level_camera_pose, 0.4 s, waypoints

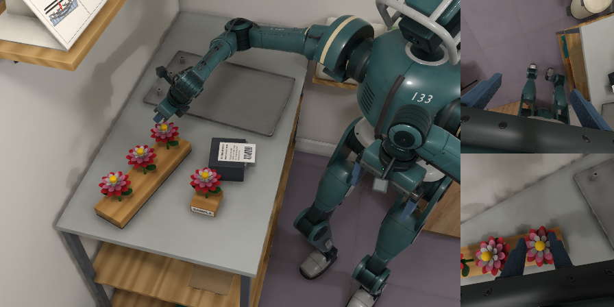R -208 997 1004, -47 83 30, 52 -1 85, 36. L 307 797 561, 0 100 0, -69 0 73, 110. Base. Camera 1197, 0 76 65, 100 0 0
R448749501453583530552499585036 L577699390500600500431500573110 B500500500

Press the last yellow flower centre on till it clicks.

R448752501452582530552499585036
